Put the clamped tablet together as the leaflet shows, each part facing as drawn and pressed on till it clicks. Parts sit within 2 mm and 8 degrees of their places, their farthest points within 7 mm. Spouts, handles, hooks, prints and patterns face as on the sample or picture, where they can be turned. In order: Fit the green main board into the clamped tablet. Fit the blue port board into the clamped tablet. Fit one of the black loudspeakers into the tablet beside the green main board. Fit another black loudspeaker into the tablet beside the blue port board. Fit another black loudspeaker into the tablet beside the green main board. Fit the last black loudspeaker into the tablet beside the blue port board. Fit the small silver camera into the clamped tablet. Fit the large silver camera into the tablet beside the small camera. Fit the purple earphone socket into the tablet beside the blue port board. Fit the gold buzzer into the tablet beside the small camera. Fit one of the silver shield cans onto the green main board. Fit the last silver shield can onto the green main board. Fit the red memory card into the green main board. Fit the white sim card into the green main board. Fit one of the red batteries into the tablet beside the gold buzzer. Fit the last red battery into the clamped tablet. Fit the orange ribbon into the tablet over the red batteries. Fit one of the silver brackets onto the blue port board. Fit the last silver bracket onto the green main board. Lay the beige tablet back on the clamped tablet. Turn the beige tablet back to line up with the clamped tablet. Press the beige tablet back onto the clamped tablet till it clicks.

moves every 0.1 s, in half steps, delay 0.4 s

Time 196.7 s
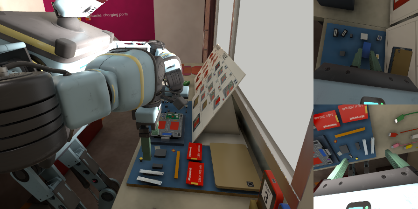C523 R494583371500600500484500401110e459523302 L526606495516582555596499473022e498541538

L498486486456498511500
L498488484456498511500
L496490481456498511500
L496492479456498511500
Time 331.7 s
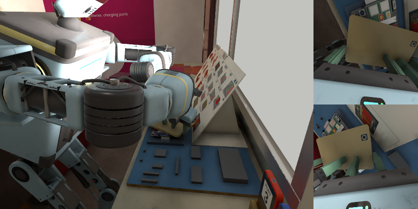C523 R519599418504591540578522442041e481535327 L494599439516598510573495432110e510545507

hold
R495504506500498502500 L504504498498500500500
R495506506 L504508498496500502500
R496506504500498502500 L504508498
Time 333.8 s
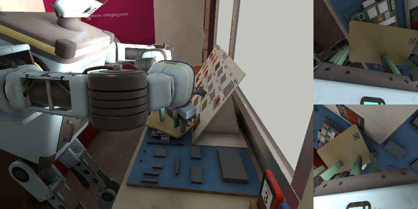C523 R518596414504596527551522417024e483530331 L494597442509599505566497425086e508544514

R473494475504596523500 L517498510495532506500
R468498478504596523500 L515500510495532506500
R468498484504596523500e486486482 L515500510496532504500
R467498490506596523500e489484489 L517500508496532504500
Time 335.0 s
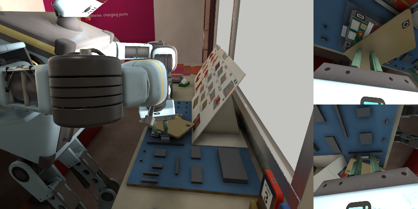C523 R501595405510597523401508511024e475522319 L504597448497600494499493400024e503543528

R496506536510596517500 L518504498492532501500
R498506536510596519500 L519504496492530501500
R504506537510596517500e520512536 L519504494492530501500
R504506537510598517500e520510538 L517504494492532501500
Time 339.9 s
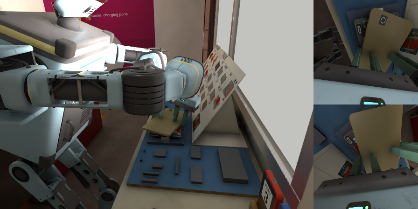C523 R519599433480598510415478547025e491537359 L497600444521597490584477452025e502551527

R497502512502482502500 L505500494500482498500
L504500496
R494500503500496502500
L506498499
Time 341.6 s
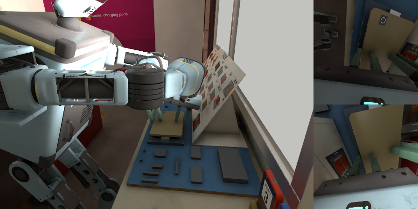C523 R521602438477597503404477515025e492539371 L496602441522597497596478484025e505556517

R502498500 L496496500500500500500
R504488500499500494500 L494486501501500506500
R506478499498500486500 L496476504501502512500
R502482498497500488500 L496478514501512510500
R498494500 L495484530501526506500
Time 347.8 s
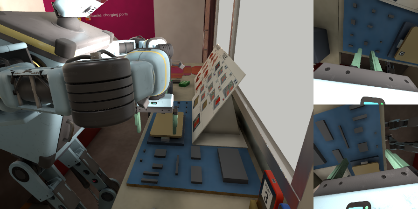C523 R497588398501600500401501515110e478524324 L508592496500600501483501401024e471539564

L500500500500500500540
L500500500500500500527
hold
hold
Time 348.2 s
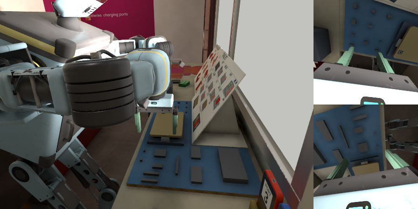C523 R497588398501600500401501515110e478524324 L508590496500600501483501401075e471538564

hold
hold
L498500500
hold
L498502500
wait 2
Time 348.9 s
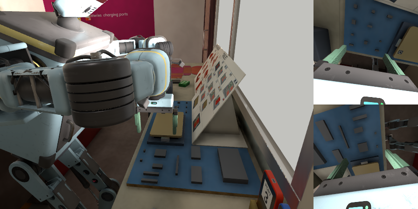C523 R497588398501600500401501515110e478524324 L508590496500600501483501401110e471538564

hold
hold
hold
hold
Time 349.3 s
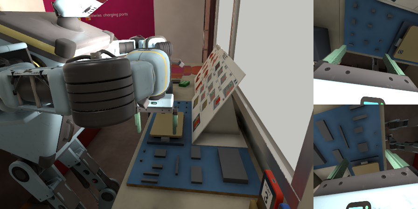C523 R497588398501600500401501515110e478524324 L508590496500600501483501401110e471538564

hold
hold
hold
hold
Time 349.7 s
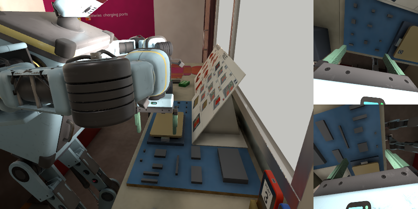C523 R497588398501600500401501515110e478524324 L508590496500600501483501401110e471538564

hold
hold
hold
hold
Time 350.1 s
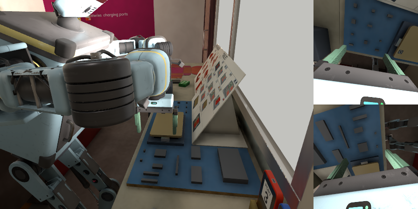C523 R497588398501600500401501515110e478524324 L508590496500600501483501401110e471538564

done
